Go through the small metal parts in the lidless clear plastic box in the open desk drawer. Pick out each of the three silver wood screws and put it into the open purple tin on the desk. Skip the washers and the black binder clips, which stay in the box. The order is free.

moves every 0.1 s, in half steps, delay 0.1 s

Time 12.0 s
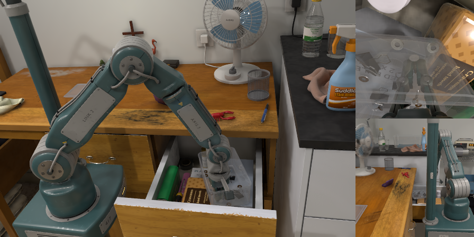C531 R510691435497600503404498473003

R498468498
R498452498
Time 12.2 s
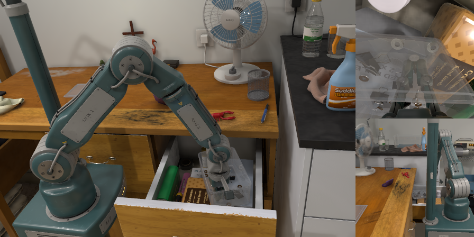C531 R510690435497600503404498473003

R500438498
R500420496
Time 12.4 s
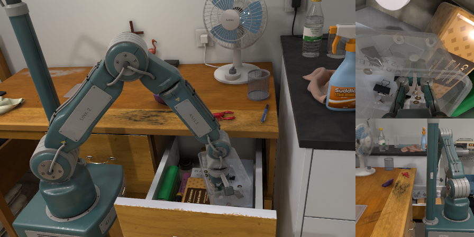C531 R510685435497600503404498473003

R498404498
R489398511500498500500
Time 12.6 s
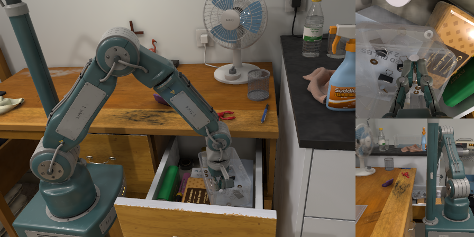C531 R510679435497600503404498473003

R478400526500494500500
R469406542498490502500
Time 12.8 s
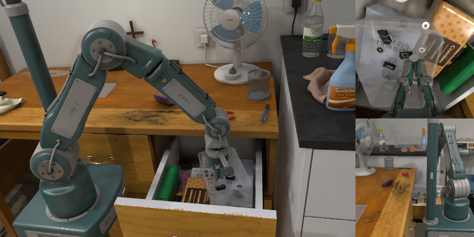C531 R510666436498600503404499472003

R464412553498484502500
R461420561498482500500
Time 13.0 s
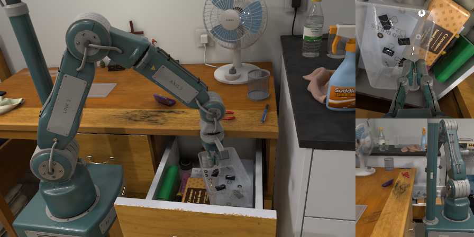C531 R507655441497600503405498469003

R461426567500482500500
R460430573500482502500
